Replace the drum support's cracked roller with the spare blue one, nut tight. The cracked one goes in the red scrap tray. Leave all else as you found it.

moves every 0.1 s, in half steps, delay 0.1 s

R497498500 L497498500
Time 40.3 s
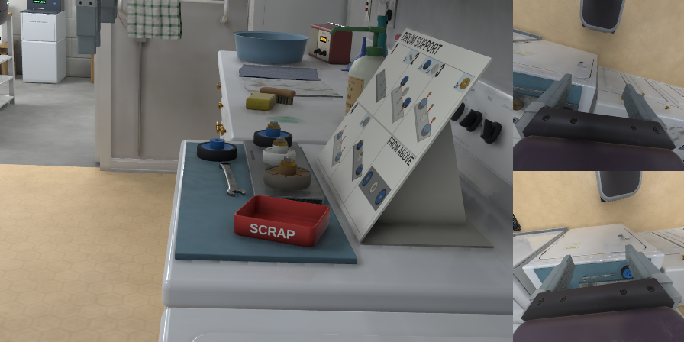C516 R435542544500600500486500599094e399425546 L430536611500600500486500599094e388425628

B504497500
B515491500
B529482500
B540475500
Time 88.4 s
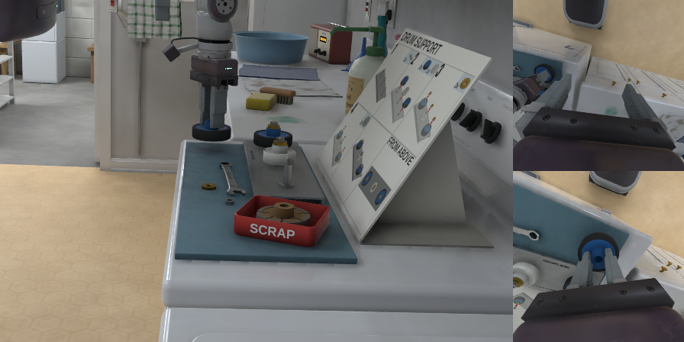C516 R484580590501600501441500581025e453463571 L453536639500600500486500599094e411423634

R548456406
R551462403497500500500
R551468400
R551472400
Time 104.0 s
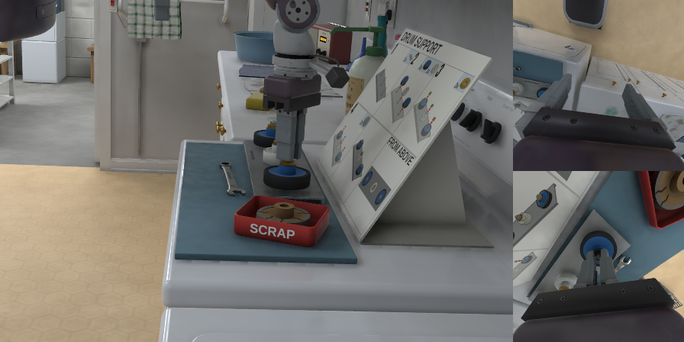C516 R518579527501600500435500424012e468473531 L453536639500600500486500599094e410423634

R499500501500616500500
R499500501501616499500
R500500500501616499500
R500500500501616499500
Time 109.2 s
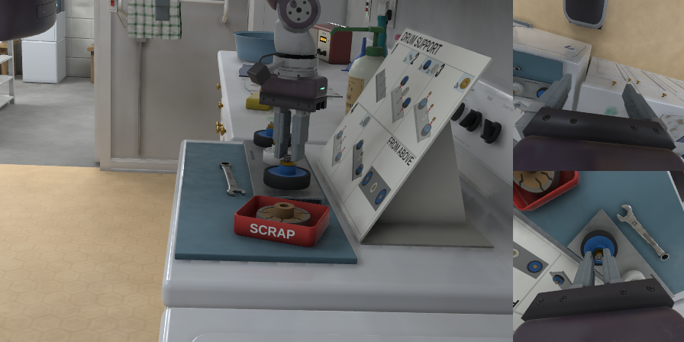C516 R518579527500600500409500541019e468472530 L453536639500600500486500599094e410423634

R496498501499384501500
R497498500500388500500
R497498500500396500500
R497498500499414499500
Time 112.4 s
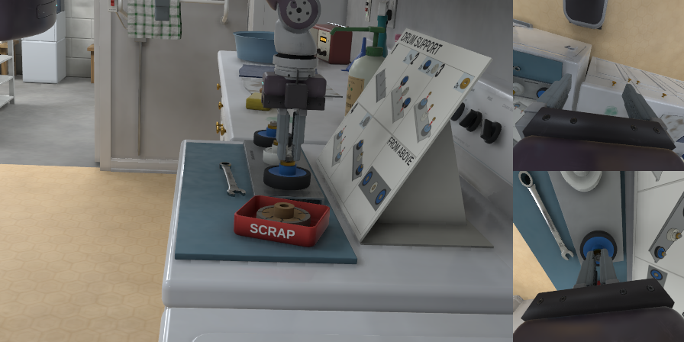C516 R518579527500600500600500497012e468473531 L453536639500600500486500599094e410423634

R499498499500616497500
R499498499500616500500
R499498499500614500500
R499498499500604500500
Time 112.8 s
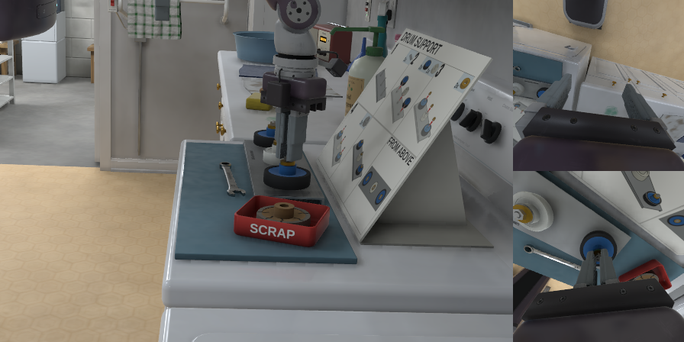C516 R518579527500600500564500423012e467473530 L453536639500600500486500599094e410423634

R499498499499586499500
R499498499499552499500
hold
hold
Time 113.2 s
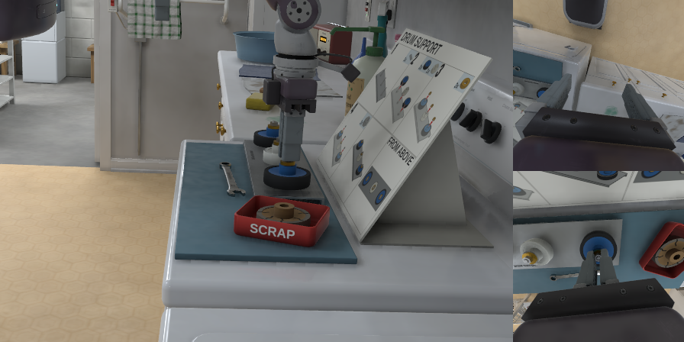C516 R518579527500600500519500402012e467473530 L453536639500600500486500599094e410423634

hold
R497498500500496500510
R497498500500488500508
R497498500500462500500
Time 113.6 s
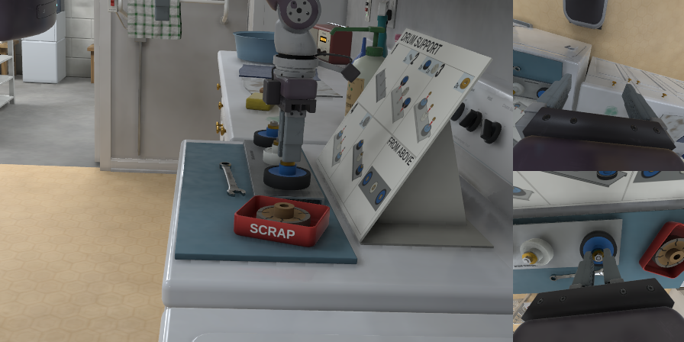C516 R518579527500600500521500402022e467473530 L453536639500600500486500599094e410423634

R497498500499432499500
R497498500499406499500
R497498500500392500500
R497498500499384501500
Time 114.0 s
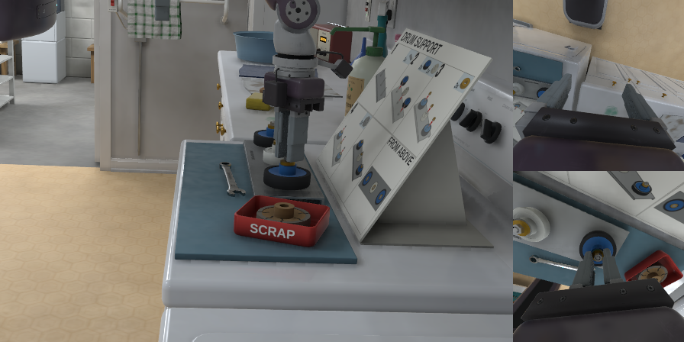C516 R518579527501600500567499426020e467473531 L453536639500600500486500599094e410423634

R497498500499384501500
R499498501500384500500
R499498501500384500500
R497498500500382500500
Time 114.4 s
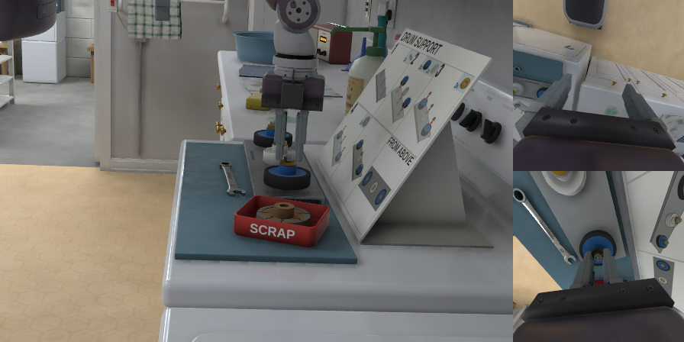C516 R518579527501600500600499499020e467473531 L453536639500600500486500599094e410423634

R497498500499382501500
R497498500499384501500
R497498500500384500500
R497498500500384500500
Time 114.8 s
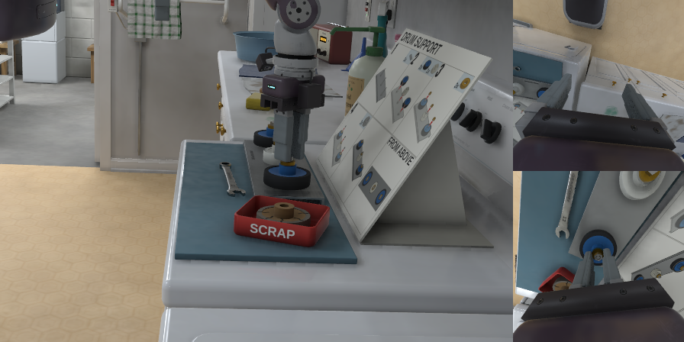C516 R518579527501600500567500574020e467473531 L453536639500600500486500599094e410423634

R497498500499384501500
R499498501499384501500
R499498501500384500500
R499498501500384500500
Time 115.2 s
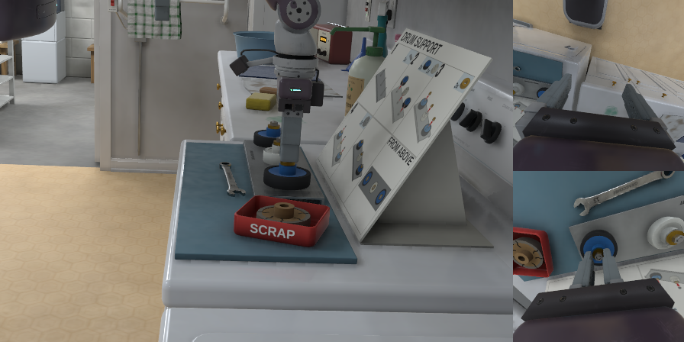C516 R518579527500600500490500600020e467473531 L453536639500600500486500599094e410423634

R497498500500384500500
R497498500500384500500
R497498500499382499500
R499498501499384499500
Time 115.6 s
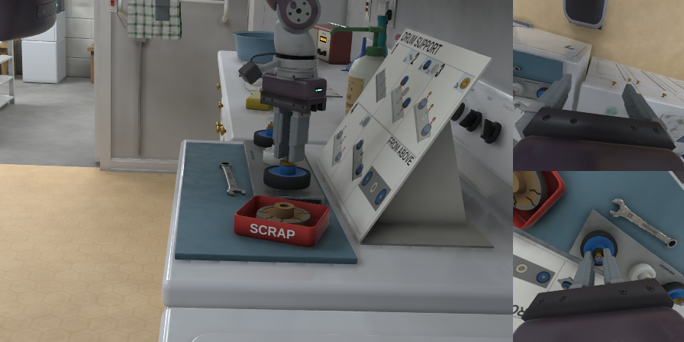C516 R518579527500600500419500559020e467473530 L453536639500600500486500599094e410423634

R499498501499384501500
R497498500499384501500
R497498500500386500500
R497498500500396500500
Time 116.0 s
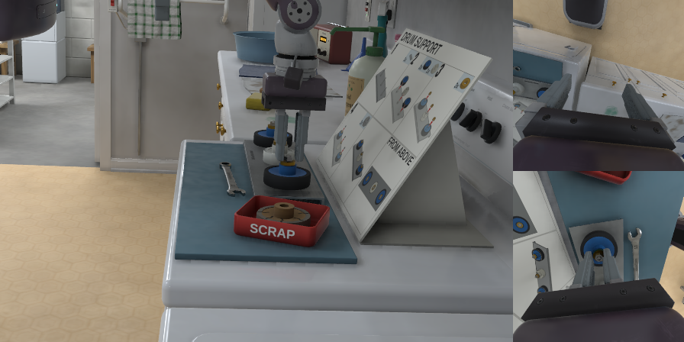C516 R518579527500600500402500480020e467473531 L453536639500600500486500599094e410423634

R497498500500414500500
R497498500499448499500
hold
hold
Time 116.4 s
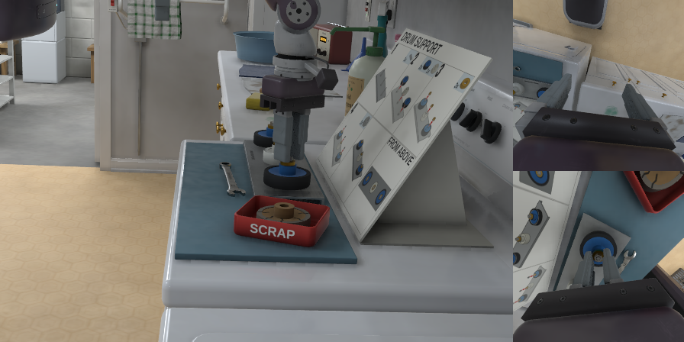C516 R518579527500600500425500434020e467473531 L453536639500600500486500599094e410423634

hold
R499498501500504500480
R499498501500512500500
R499498501500538500500
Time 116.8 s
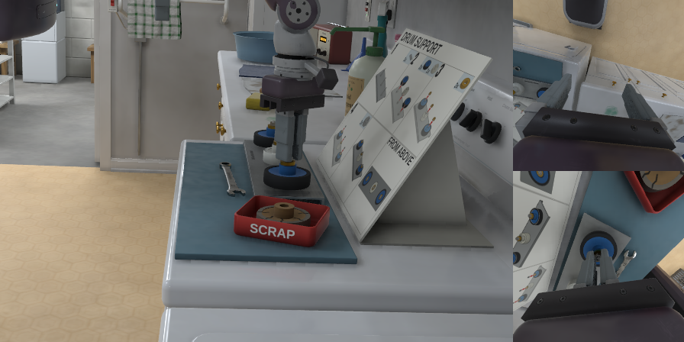C516 R518579527500600499423500436012e467473531 L453536639500600500486500599094e410423634

R499498501501568499500
R499498501501594499500e507496499 Le503502500
R499498501500608500500
R499498501500616500500
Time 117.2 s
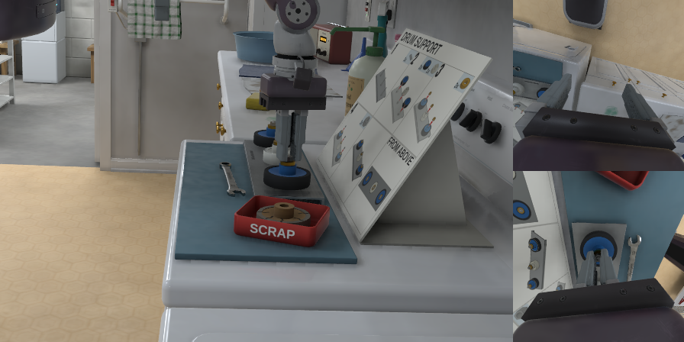C516 R518579527501600500401500483012e468473531 L453536639500600500486500599094e410423634

R499498501501616499500
R499498501501616499500
R500498500501616499500
R500498500501614499500
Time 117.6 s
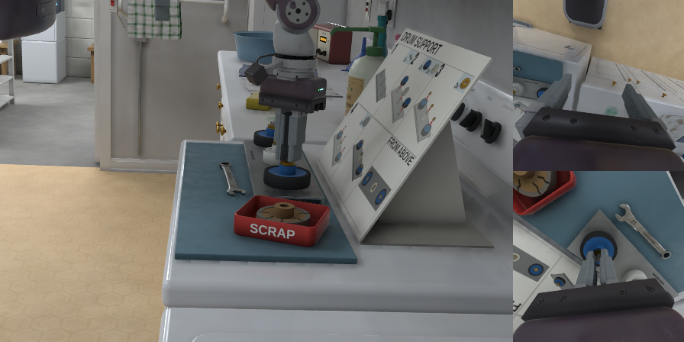C516 R518579527500600500422501562012e468473531 L453536639500600500486500599094e411423634

R500498500501616499500
R500498500501616499500
R500498500501616499500
R500498500501616499500
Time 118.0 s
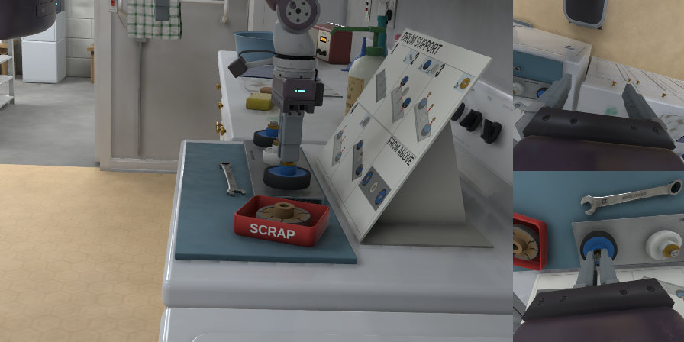C516 R517579527500600500493500600012e468473531 L453536639500600500486500599094e411423634

R500498500501616499500
R500498500501616499500
R500498500501616499500
R500498500500616497500
